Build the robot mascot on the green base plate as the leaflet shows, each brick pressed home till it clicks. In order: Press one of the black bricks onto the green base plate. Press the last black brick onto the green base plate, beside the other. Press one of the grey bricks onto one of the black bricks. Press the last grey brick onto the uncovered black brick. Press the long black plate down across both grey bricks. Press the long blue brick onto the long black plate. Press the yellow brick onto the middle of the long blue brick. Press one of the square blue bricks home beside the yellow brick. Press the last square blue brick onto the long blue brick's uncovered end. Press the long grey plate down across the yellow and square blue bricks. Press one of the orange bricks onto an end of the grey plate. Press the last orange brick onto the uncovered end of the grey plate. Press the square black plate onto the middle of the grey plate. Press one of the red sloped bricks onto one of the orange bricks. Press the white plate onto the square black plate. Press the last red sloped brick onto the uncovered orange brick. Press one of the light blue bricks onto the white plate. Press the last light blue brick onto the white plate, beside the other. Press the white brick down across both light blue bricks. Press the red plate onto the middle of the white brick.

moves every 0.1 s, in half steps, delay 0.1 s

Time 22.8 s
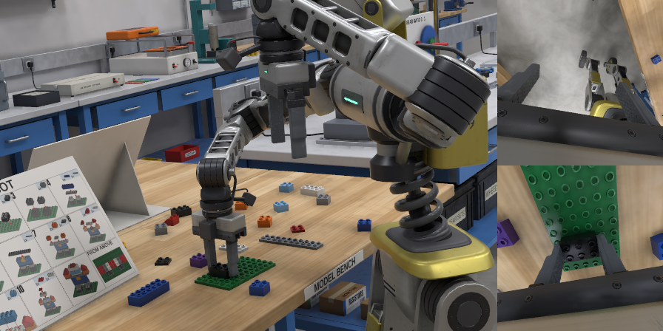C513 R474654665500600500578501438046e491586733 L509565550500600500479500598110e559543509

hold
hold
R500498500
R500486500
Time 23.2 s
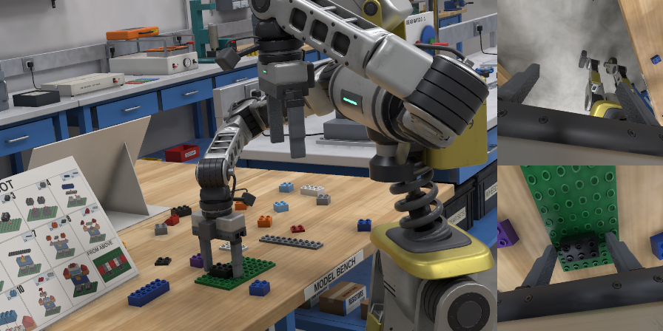C513 R474654665500600500578500438070e491586733 L509565550500600500479500598110e558543509

R499470503
R495454518500494500500
R491446540502488499500
R484452568504480498500
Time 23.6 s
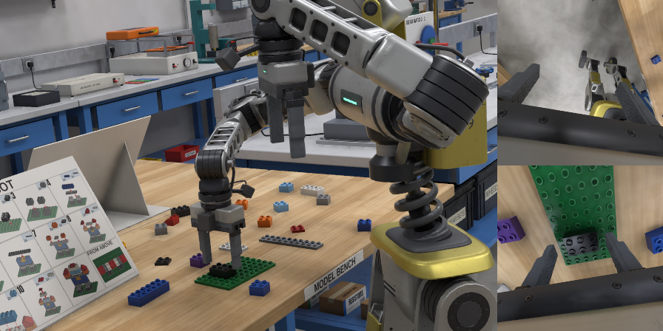C513 R473647668500600500580500440070e493581737 L509565550500600500479500598110e558543509

R479466590505472497500
R476476601505468497500
R475478604504468498500
R475478604504468498500
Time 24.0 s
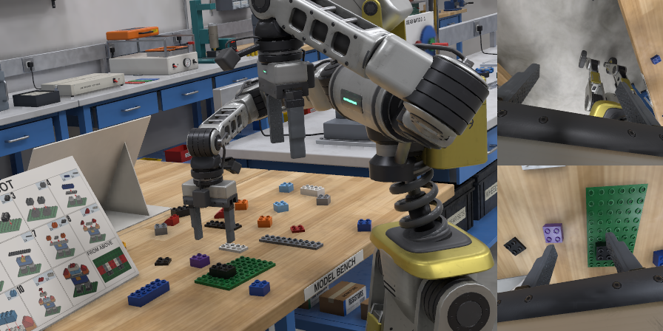C513 R469640684501600503589500455070e500575746 L509565550500600500479500598110e559543509

R475480604504466498500
R477478603504466498500
R477476603504466500500
R474478602504464500500
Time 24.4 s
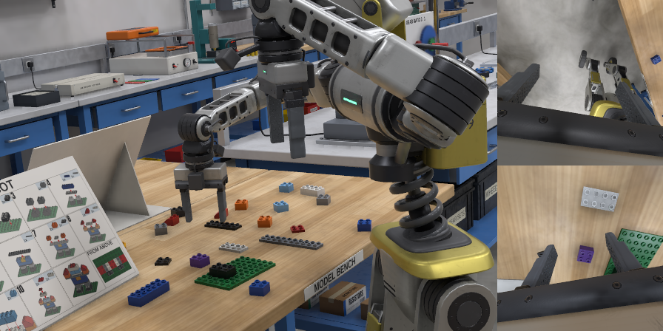C513 R464636706501600505597500478070e512569755 L509565550500600500479500598110e559543509

R472482603504464500500
R472490603504468498500
R475498604504470500500
R473508604505470502500
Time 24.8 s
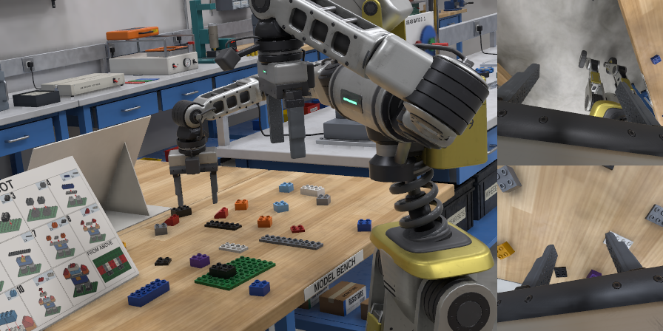C513 R459632728500600508600500502070e520566759 L509565550500600500479500598110e559543509

R472514603505472502500
R471520601505472502500
R471524601505474502500
R472528603507476501500
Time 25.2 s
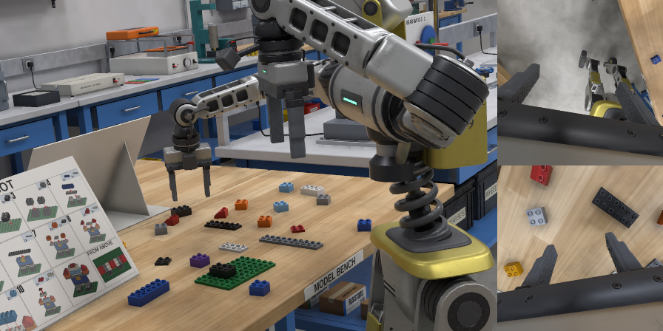C513 R453634750497599511597500523070e523565760 L509565550500600500479500598110e559543509

R471530601508476503500
R471534596508476503500
R471534596506478504500e465512488
R472534589506480504500
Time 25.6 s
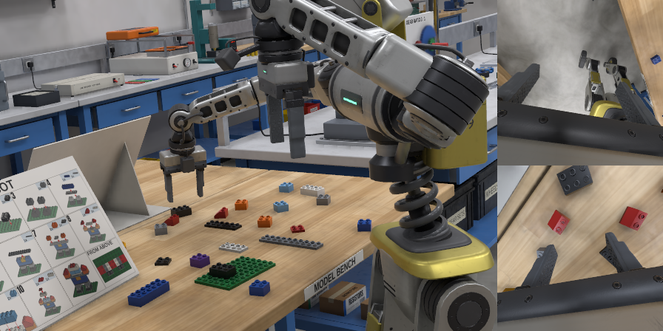C513 R446642774494599515591500541070e517568757 L509565550500600500479500598110e559543509

R472530580506482504500
R482526560505486502500
R486518540504492503500
R492508520
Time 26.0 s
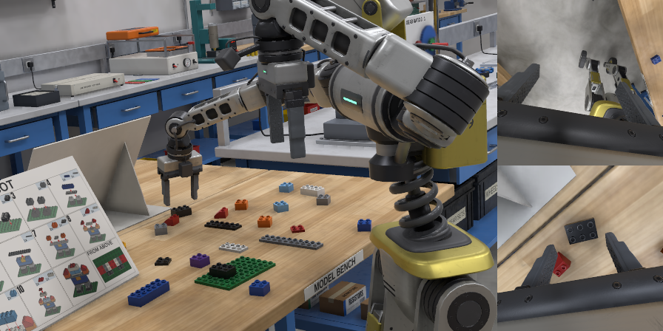C513 R442647788490598517586500551070e511571754 L509565550500600500479500598110e559543509

R495504504501498502500
hold
hold
R503506501500500500494
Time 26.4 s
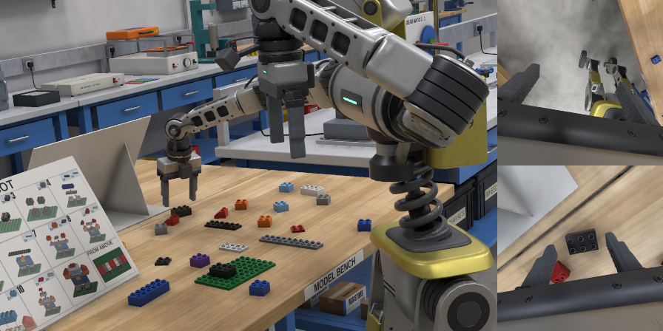C513 R441648791489598517585500553070e510572753 L509565550500600500479500598110e559543509

R503514501500500500492
R502524499
R499530498
R500526500
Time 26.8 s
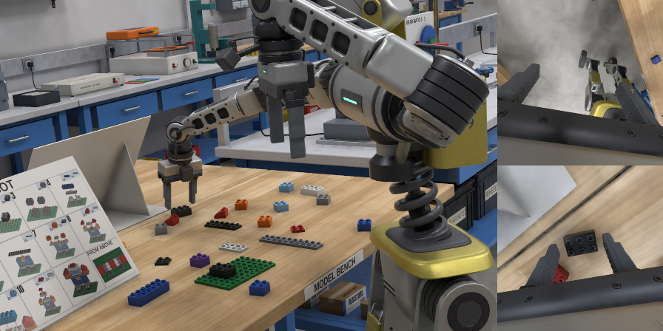C513 R441651791489598517585500553062e509574753 L509565550500600500479500598110e559543509

R500518500
hold
hold
R500500500
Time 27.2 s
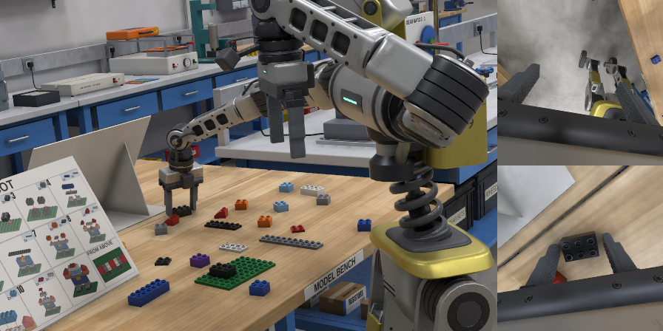C513 R441655791489598517585500553062e508576751 L509565550500600500479500598110e559543509

R500500500500500500460
R500500500500500500460
R500500500500500500460
R500500500500500500490
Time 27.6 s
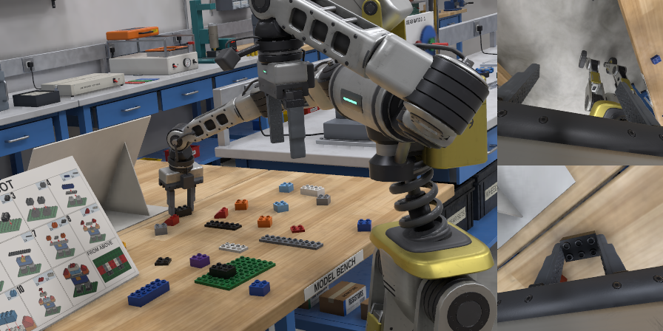C513 R441655791489598517585500553046e508576751 L509565550500600500479500598110e559543509

R500500500500500500490
R500500500500500500490
R500492500
R500478500
R502458490500502500500
R509442473500506500500
R519442448500514500500
